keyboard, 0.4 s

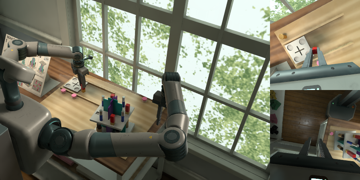R 188 1094 1059, -4 100 -9, -87 1 50, 36. L -285 1303 1595, 6 100 6, 68 0 -74, 19. Base. Camera 1372, 3 64 77, 100 -5 0

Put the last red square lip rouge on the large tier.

L> a1 r52 q1 x6
